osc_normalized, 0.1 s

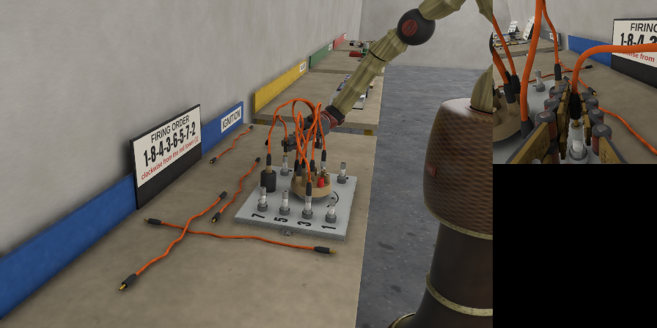R 614 -168 130, 69 71 -15, 71 -70 0, 13. Base. Camera 787 1130 572, -2 -93 -37, -100 2 1

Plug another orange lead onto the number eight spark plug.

[-0.001, -0.002, -0.019, 0.000, 0.000, 0.000, 1.00, 0.000, 0.000, 0.000]
